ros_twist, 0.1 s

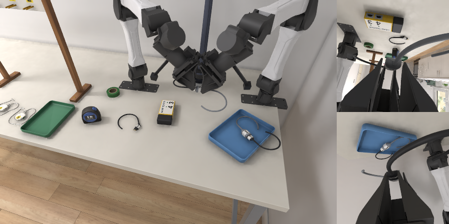R 267 -13 188, -1 74 -67, -100 -2 -1, 17. L 268 32 186, 1 -72 -69, 100 0 1, 34. Camera 879 46 630, -71 -17 -68, -21 98 -2

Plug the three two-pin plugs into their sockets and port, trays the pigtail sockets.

right_twist: {linear: {x: 0.000, y: 0.000, z: 0.000}, angular: {x: 0.00, y: 0.00, z: 0.00}}
right_gripper: {position: 0.007}
left_twist: {linear: {x: 0.000, y: 0.000, z: 0.000}, angular: {x: 0.00, y: 0.00, z: 0.00}}
left_gripper: {position: 0.041}
